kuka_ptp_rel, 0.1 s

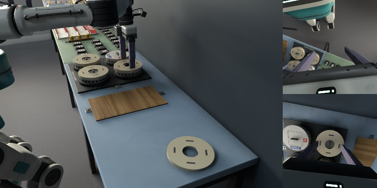R joints 96 51 -98 83 -86 86 63, 528 -327 62, 0 0 -100, -51 -86 0, 100. L joints 125 30 -86 109 -53 100 -97, 328 89 285, 0 0 -100, 0 100 0, 128. Torso joints 303. Base. Camera -248 -979 483, 69 52 -51, 59 -81 -2

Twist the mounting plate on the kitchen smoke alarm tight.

R: PTP_REL {A1 -0.21, A2 0.01, A3 -0.05, A4 -0.01, A5 -0.10, A6 -0.23, A7 -0.02}
